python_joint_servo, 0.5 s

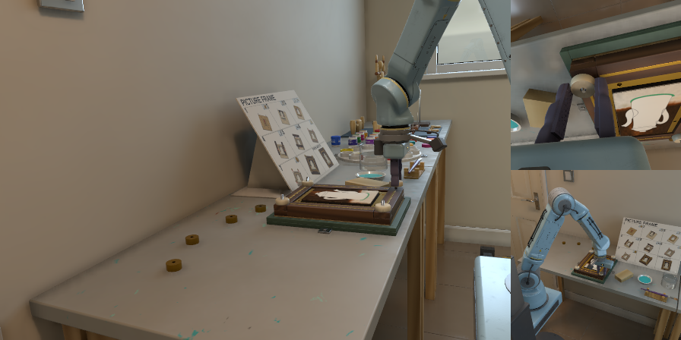R joints 54 22 12 126 -17 38 -46, 341 -274 65, 0 1 -100, 1 100 1, 28. Torso joints 398. Base. Camera 203 691 304, 44 -87 -20, -90 -43 -7
arm.servo_j([0.941, 0.392, 0.201, 2.194, -0.300, 0.660, -0.801])
arm.gripper.move(0.028)
torso.move(0.398)
base.move(0.000, 0.000, 0.000)

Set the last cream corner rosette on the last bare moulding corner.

arm.servo_j([0.935, 0.408, 0.196, 2.201, -0.300, 0.634, -0.788])
arm.gripper.move(0.000)
